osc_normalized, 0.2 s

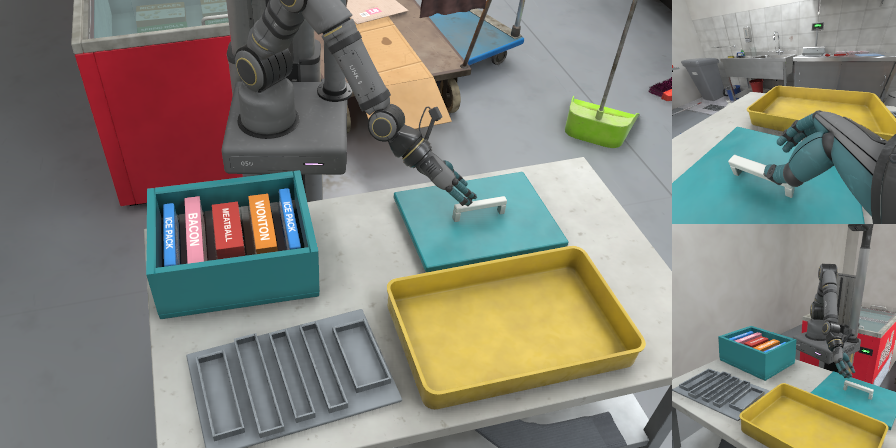R 365 436 111, -18 71 -68, 97 25 0, 30, tips 13 18 104, 17 61 105, 4 60 105. Base. Camera 1433 187 1072, -71 -1 -71, -1 100 0

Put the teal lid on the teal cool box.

[-0.005, 0.011, -0.005, 0.000, 0.000, 0.000, 0.26, 0.000, 0.000, 0.000, 0.000, 0.000, 0.000, 0.000, 0.000, 0.000, 0.000, 0.000, 0.000]
